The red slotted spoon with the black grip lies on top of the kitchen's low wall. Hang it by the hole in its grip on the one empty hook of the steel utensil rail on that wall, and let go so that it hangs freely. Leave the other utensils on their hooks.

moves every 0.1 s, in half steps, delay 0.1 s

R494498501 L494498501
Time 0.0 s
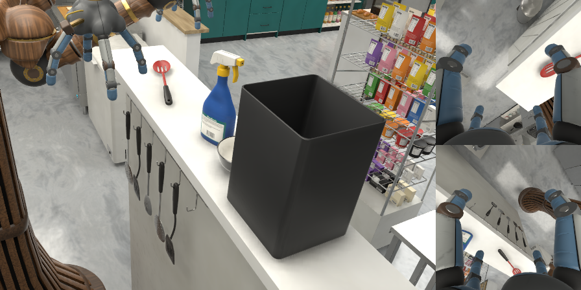C534 R437616487500600500454500589195t500390679i609500679m500609679r391500679e462587578 L479631664500600500547500412196t500610679i610500679m500390679r390500679e393592717

R497500509t500506500i494500500m500494500r506500500 L495498505
R501502518500498500500t500512500i489500500m500489500r511500500 L498498511
R506506537500494500500t500511500i489500500m500489500r511500500 L500500522
R512510557500492500500t500509500i489500500m500489500r511500500 L499500533
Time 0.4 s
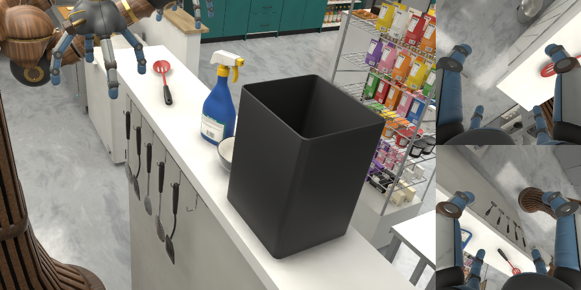C534 R437616490500600500452500588182t500399679i601500679m500601679r399500679e462588580 L479631665500600500546500411196t500610679i610500679m500390679r390500679e393592717

R516512572500488500500t500506500i489500500m500489500r511500500 L501500542
R520514584500486500500t500505500i489500500m500489500r511500500 L502498548
R523516589500486500500t500505500i489500500m500489500r511500500e486548584 L502498550
R525516587502486500500t500507500i489500500m500489500r511500500e485552580 L504498550
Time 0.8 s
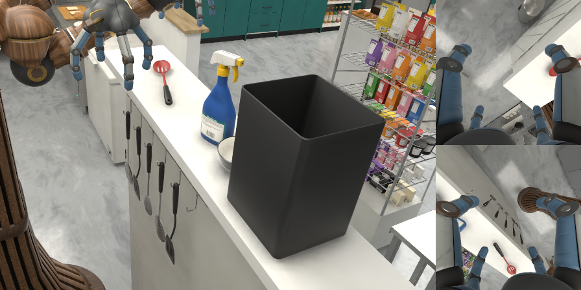C534 R443620507500600499444500583160t500408679i588500679m500588679r412500679e459593595 L481631675500600500546500411196t500610679i610500679m500390679r390500679e392593720

R524516583502486500500t500508500i489500500m500489500r511500500e475546581 L503498544
R526514583502488500500t500508500i489500500m500489500r511500500e458534588 L502498534
R526514585502488500500t500508500i489500500m500489500r511500500e442524591 L500498526
R526512585502486500500t500509500i489500500m500489500r511500500e424506592 L497498519
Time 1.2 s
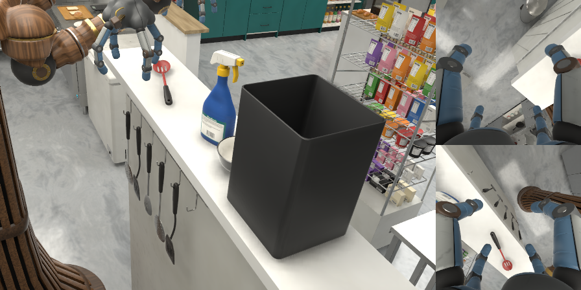C534 R450624526500600499436500577138t500417679i575500679m500575679r425500679e453602614 L483631684500600500546500411196t500610679i610500679m500390679r390500679e390593722

R528512585502486500500t500509500i488500500m500488500r512500500e402484591 L496498511
R529510586502486498500t500509500i488500500m500488500r512500500e386470584 L495498505
R529510586502486498500t500509500i488500500m500488500r512500500e394480568
R530510584500486498500t500511500i487500500m500487500r513500500e406488554
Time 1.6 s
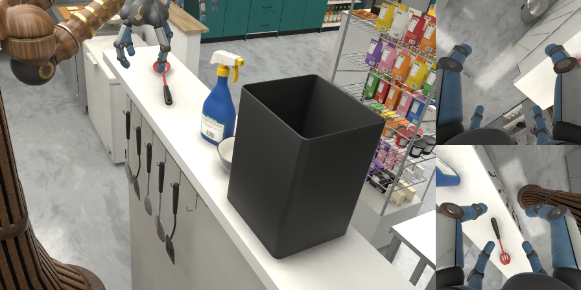C534 R457627546500600500428500570113t500428679i561500679m500561679r439500679e431599633 L483631686500600500547500411196t500610679i610500679m500390679r390500679e390593723

R534510582500486498500t500512500i487500500m500487500r513500500e431508546
R536510581502486500500t500512500i487500500m500487500r513500500e437504537
R537510575502486500500t500513500i493500500m500493500r507500500e441496526 L500500498
R531508566502488498500t500513499i494500499m500494499r506500499e461508521
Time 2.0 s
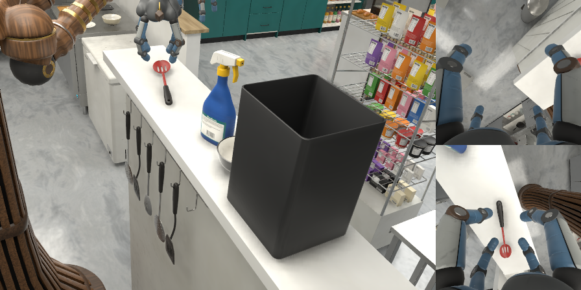C534 R465629565499600500421500561084t500443679i546500679m500546679r454500679e413597644 L483631687500600500547500411196t500610679i610500679m500390679r390500679e390594723

R520504549502492498500t500513499i496500499m500496499r504500499
R511502531502494498500t500503499i493500498m500493498r507500498
R504500513t500510496i481500493m500481493r519500493 L495498495
R500500500t500503500i500500501m500500501r500500501
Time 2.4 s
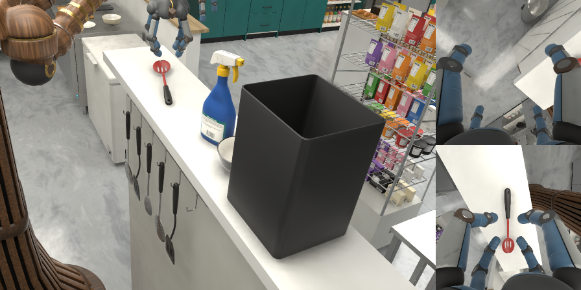C534 R470631575500600499417500556065t500455678i540500678m500540678r460500678e406599647 L483631687500600500547500412196t500610679i610500679m500390679r390500679e390594723

Rt500506499i494500498m500494498r506500498
Rt500513496i486500494m500486494r514500494
R499498496500500500500t500500502i506500502m500506502r494500502
Rt500496503
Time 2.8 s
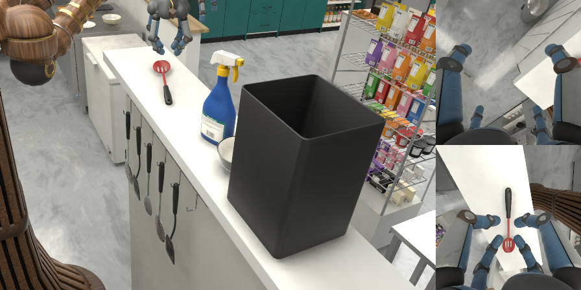C534 R470631575500600500417500556040t500467675i526500673m500526673r474500673e406599648 L482631686500600500547500412196t500610679i610500679m500390679r390500679e390594723

hold
R495500497 L495498497
hold
hold
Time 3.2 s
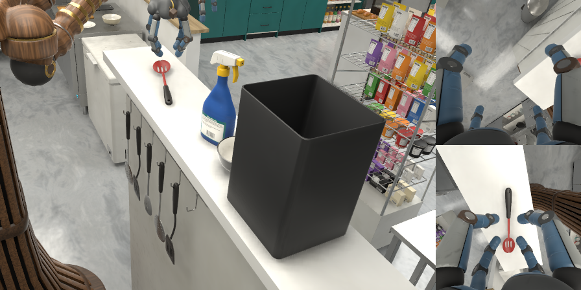C534 R470631575500600500417500556061t500459679i540500679m500540679r460500679e406599648 L482631686500600500547500412196t500610679i610500679m500390679r390500679e390594723

L495498497
R498504498 L495502497
R498516498e506520501 L497514496e507520495
R497530496e506536499 L497530496e507538495
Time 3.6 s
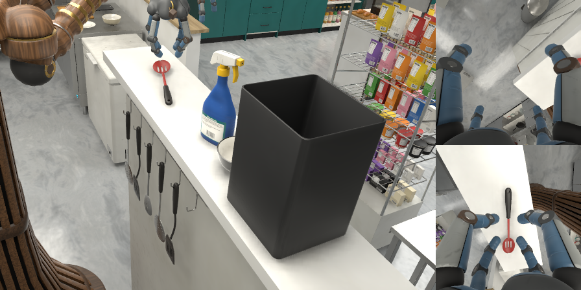C534 R470632575500600500417500556062t500459679i541500679m500541679r459500679e406599648 L482631686500600500547500412196t500610679i610500679m500390679r390500679e390594723

R497542496e506546499 L498544498e508548497
R500548498e506548501 L498550498e506550499
R498546498e504548501 L497546496e508548499
R495538497e504544501 L497538496e507544495
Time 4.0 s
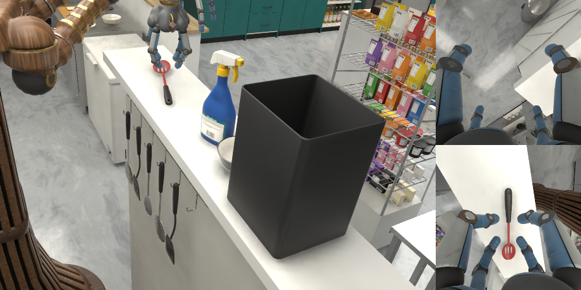C534 R470642575500600500417500556062t500459679i541500679m500541679r459500679e406608648 L482642686500600500547500412196t500610679i610500679m500390679r390500679e390602723

R495534497e506542499 L495532497e507542495
R497536496e506542499 L495534497e507542495
R497534496e506540499 L495534497e507542495
R497534496e506540499 L497534496e507542495
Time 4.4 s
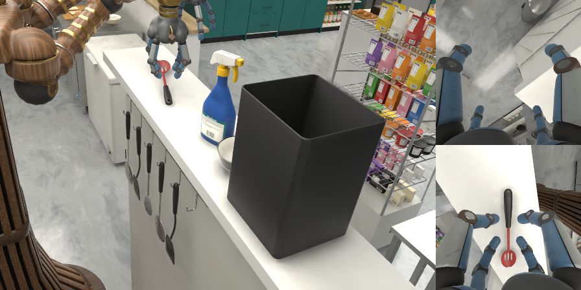C534 R470650575500600500417500556062t500459679i541500679m500541679r459500679e406617648 L482650686500600500547500412196t500610679i610500679m500390679r390500679e390611724

R497530496e506538497 L497530496e509540492
R498518498e506530497 L498518498e508532488
hold
hold
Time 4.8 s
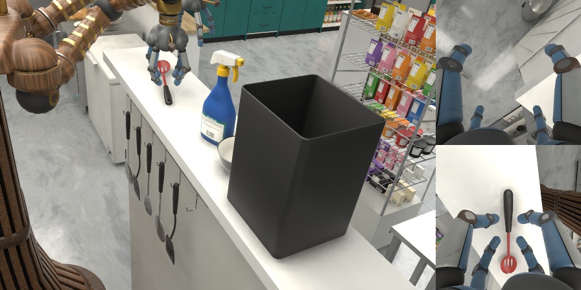C534 R470656575500600500417500556062t500459679i541500679m500541679r459500679e406624648 L482656686500600500547500411196t500610679i610500679m500390679r390500679e390618723

hold
R497502496
hold
R498502498t500502499i498500499m500498499r502500499
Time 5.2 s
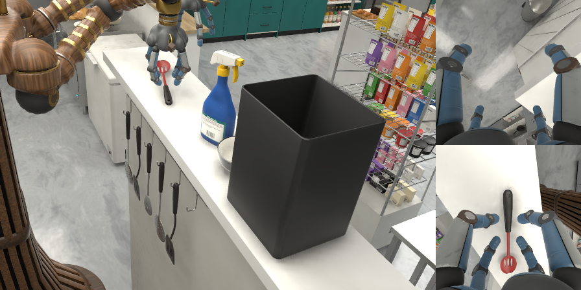C534 R470656575500600500417500556062t500459679i541500679m500541679r459500679e406624648 L482655686500600500547500411196t500610679i610500679m500390679r390500679e390618723

R497508496t500506498i492500498m500492498r508500498
R497520496t500502499i498500499m500498499r502500499 L497500496
R497532494t500506498i492500497m500492497r508500497
R495536495t500498501i502500501m500502501r498500501
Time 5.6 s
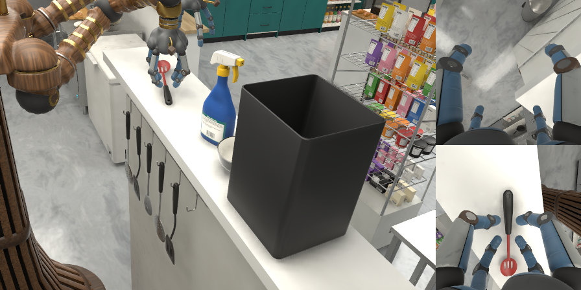C534 R470659575500600500417500556054t500463678i536500678m500536678r464500678e406625648 L482656686500600500547500412196t500610679i610500679m500390679r390500679e390618723

R495532497
R498524498
R498520498
R498516498
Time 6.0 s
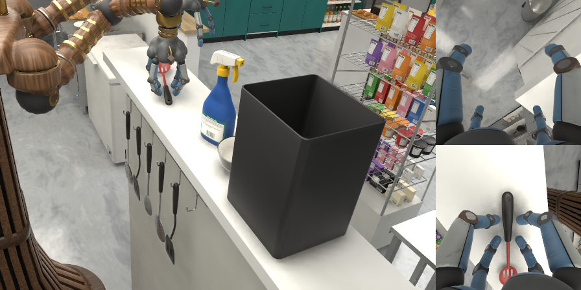C534 R470666575500600500417500556056t500462679i537500678m500537678r462500678e406629650 L482656686500600500547500412196t500610679i610500679m500390679r390500679e390618723

R498510498
R497506496
Rt500502500i499500500m500499500r501500500
Rt500505500i496500500m500496500r504500500
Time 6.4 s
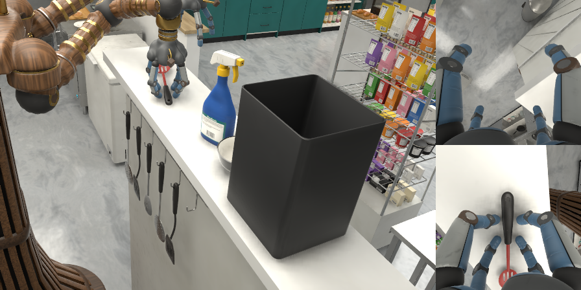C534 R470667575500600500417500556056t500462679i538500678m500538678r462500678e406630650 L482656686500600500547500412196t500610679i610500679m500390679r390500679e390618723

hold
Rt500505500i496500500r504500500
Rt500505500i496500500m500496500r504500500
R498504498i496500500r504500500
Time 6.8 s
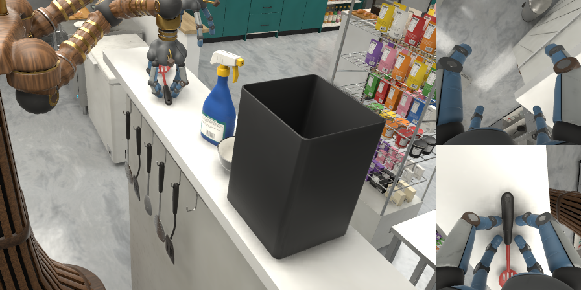C534 R470667575501600500417501556048t500467679i534500678m500534678r466500678e406630650 L482656686500600500547500411196t500610679i610500679m500390679r390500679e390618723

Rt500505500i496500500m500496500r504500500
Rt500505500i496500500m500496500r504500500
Ri496500500r504500500
Rt500502500i499500500m500496500r504500500
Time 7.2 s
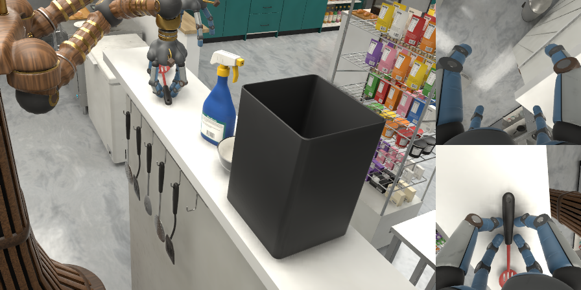C534 R470667575501600500417501556039t500472679i530500679m500530678r471500679e406630650 L482656686500600500547500411196t500610679i610500679m500390679r390500679e390618723

Rt500499500i501500500m500496500r504500500
Rr504500500
Rm500501500r504500500
Rt500504498i495499498m500496498r504500498
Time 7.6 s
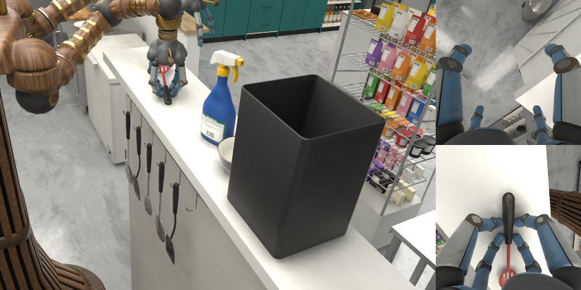C534 R470667575501600499417501556036t500471679i530501679m500527678r474500679e406630650 L482656686500600500547500412196t500610679i610500679m500390679r390500679e390618723

Rt500514493i480500491m500482491r518501490
Rt500523487i468500481m500469481r530501480
Rt500524486i466499478m499466477r534501477
Ri472494483m495469480r529504481
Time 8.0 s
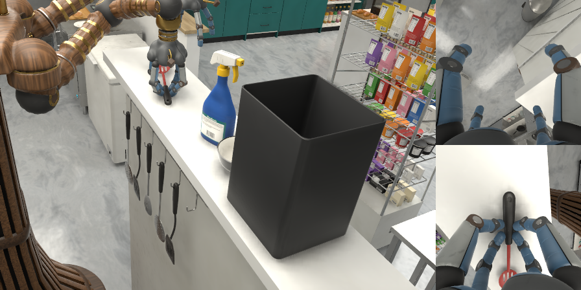C534 R470668575500600500417501556022t500477676i520506674m505519674r482496674e406630650 L482656686500600500547500412196t500610679i610500679m500390679r390500679e390618723

Ri477489485m491475484r524507484
Ri476487485r521510486
Ri476486485m490475483r521511486
R497502496
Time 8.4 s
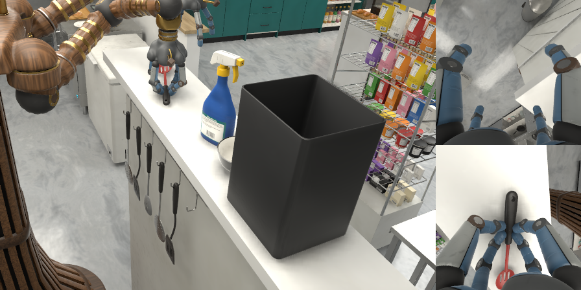C534 R470668575500600500417500556018t500480675i519507674m506518674r486494672e406630650 L482656686500600500547500412196t500610679i610500679m500390679r390500679e390618723

R498494498i476484484m489475483r521512486
R498482498500500500500i477483484r521513486
R498470498
R498464498i476481483m488474482r521515486
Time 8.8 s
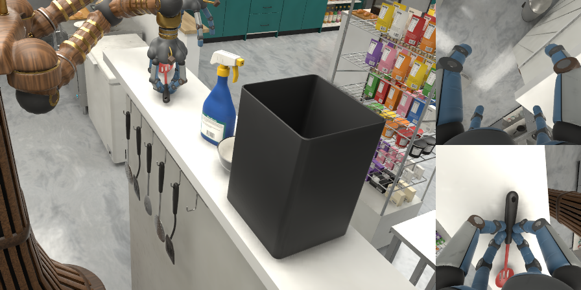C534 R470665575500600499417500556018t500480675i519507674m505518674r486494672e406629650 L482656686500600500547500412196t500610679i610500679m500390679r390500679e390618723

R495462497
R495466497t501518489i476479483m487474482r521516486
R497480496
Ri476477482m486474481r521518485
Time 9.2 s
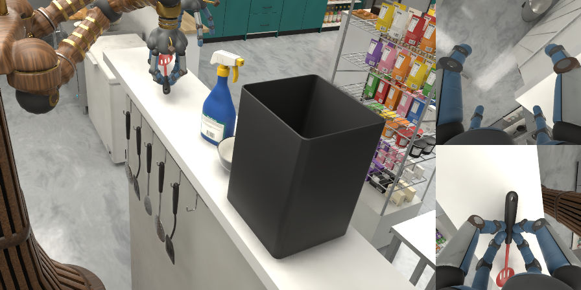C534 R470658575500600499417501556018t500480675i519507674m505518674r486495673e406625649 L482656686500600500547500412196t500610679i610500679m500390679r390500679e390618723

hold
Rt501518489i476475482m485474481r521519485
hold
Rt501519489m484473481r521520485
